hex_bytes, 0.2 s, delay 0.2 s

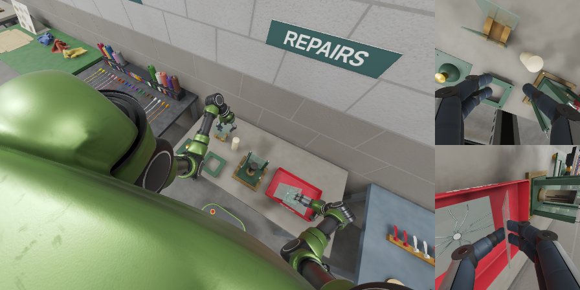R 482 926 138, -55 65 52, -55 -75 36, 0, tips 0 -8 144, 12 5 145, -12 5 146. L 54 768 533, 0 100 0, 97 0 -25, 46, tips 0 32 145, 12 -31 146, -12 -30 146. Base. Camera 1018, 0 88 48, 100 0 0

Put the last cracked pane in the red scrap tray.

8027308367E47F57F4FFF800800800800800800800800800800800800800800800A46800800800800800800800800800800800800
